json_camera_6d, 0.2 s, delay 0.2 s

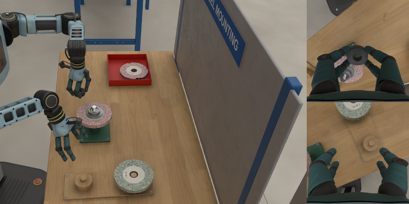R -291 166 1399, 35 78 51, -26 61 -75, 98, tips 19 -57 131, 19 57 131, -19 57 131, -19 -57 131. L -322 -48 1639, -8 76 65, 40 -57 72, 31, tips 19 23 131, 19 -25 131, -19 -25 131, -19 22 130. Base. Camera 1199, 8 -76 -65
{"right": {"position": [-0.291, 0.166, 1.399], "rotation": [0.900, -0.123, -0.418, -0.265, 0.607, -0.749], "gripper": 0.098, "thumb": [0.019, -0.057, 0.131], "index": [0.019, 0.057, 0.131], "middle": [-0.019, 0.057, 0.131], "ring": [-0.019, -0.057, 0.131]}, "left": {"position": [-0.322, -0.048, 1.639], "rotation": [-0.912, -0.315, 0.262, 0.402, -0.571, 0.716], "gripper": 0.031, "thumb": [0.019, 0.023, 0.131], "index": [0.019, -0.025, 0.131], "middle": [-0.019, -0.025, 0.131], "ring": [-0.019, 0.022, 0.130]}, "base": [0.000, 0.000, 0.000]}

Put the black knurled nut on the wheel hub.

{"right": {"position": [-0.291, 0.167, 1.398], "rotation": [0.900, -0.123, -0.418, -0.264, 0.608, -0.749], "gripper": 0.098, "thumb": [0.019, -0.057, 0.131], "index": [0.019, 0.058, 0.131], "middle": [-0.019, 0.057, 0.131], "ring": [-0.019, -0.057, 0.131]}, "left": {"position": [-0.255, -0.010, 1.567], "rotation": [-0.996, -0.020, -0.090, -0.056, -0.648, 0.760], "gripper": 0.016, "thumb": [0.018, 0.014, 0.129], "index": [0.019, -0.014, 0.128], "middle": [-0.019, -0.015, 0.128], "ring": [-0.019, 0.015, 0.128]}, "base": [0.000, 0.000, 0.000]}
